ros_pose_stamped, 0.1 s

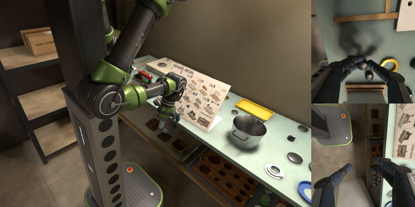R 161 -216 164, 31 1 -95, 95 4 31, 49, tips 0 -34 146, 12 32 147, -12 32 147. L 461 548 33, 0 0 -100, 100 -9 0, 12, tips 0 17 144, 12 -7 145, -12 -17 147. Base. Camera -364 -641 775, 57 58 -59, 73 -68 4
right_pose: {position: {x: 0.1615, y: -0.2157, z: 0.1642}, orientation: {x: 0.684, y: 0.712, z: 0.111, w: 0.109}}
right_gripper: {position: 0.0493}
right_thumb: {thumb_x: 0.0000, thumb_y: -0.0339, thumb_z: 0.1458}
right_index: {index_x: 0.0115, index_y: 0.0324, index_z: 0.1467}
right_middle: {middle_x: -0.0115, middle_y: 0.0324, middle_z: 0.1467}
left_pose: {position: {x: 0.4607, y: 0.5483, z: 0.0331}, orientation: {x: 0.738, y: 0.675, z: 0.001, w: 0.002}}
left_gripper: {position: 0.0119}
left_thumb: {thumb_x: 0.0000, thumb_y: 0.0171, thumb_z: 0.1441}
left_index: {index_x: 0.0115, index_y: -0.0071, index_z: 0.1451}
left_middle: {middle_x: -0.0115, middle_y: -0.0167, middle_z: 0.1474}
base: {forward: 0.0000, left: 0.0000, turn_left: 0.000}

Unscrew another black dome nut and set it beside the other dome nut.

right_pose: {position: {x: 0.1613, y: -0.2161, z: 0.1641}, orientation: {x: 0.684, y: 0.712, z: 0.112, w: 0.109}}
right_gripper: {position: 0.0495}
right_thumb: {thumb_x: 0.0000, thumb_y: -0.0342, thumb_z: 0.1459}
right_index: {index_x: 0.0115, index_y: 0.0328, index_z: 0.1467}
right_middle: {middle_x: -0.0115, middle_y: 0.0328, middle_z: 0.1467}
left_pose: {position: {x: 0.4609, y: 0.5491, z: 0.0304}, orientation: {x: 0.738, y: 0.675, z: 0.002, w: 0.002}}
left_gripper: {position: 0.0000}
left_thumb: {thumb_x: 0.0000, thumb_y: 0.0079, thumb_z: 0.1404}
left_index: {index_x: 0.0115, index_y: -0.0073, index_z: 0.1450}
left_middle: {middle_x: -0.0115, middle_y: 0.0034, middle_z: 0.1384}
base: {forward: 0.0000, left: -0.0001, turn_left: 0.000}
